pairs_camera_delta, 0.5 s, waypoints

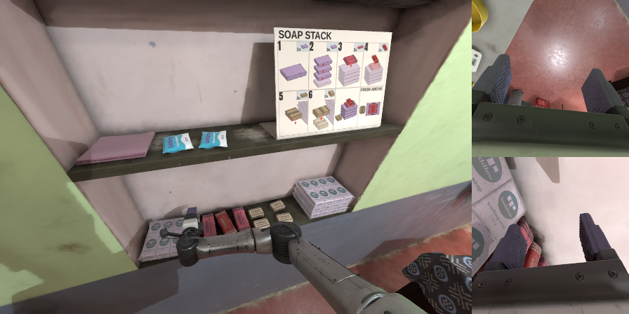R -188 269 695, -17 -25 95, -5 -96 -26, 70. L -506 316 74, 0 84 54, 74 -37 57, 94. Head -42 33. Camera 715, 0 -84 -54

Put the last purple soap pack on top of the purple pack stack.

R: position x=-101 y=+12 z=-4 rotation rx=+0.0 ry=-0.2 rz=+0.0 | L: position x=+0 y=+0 z=+0 rotation rx=+0.1 ry=+0.0 rz=+0.0
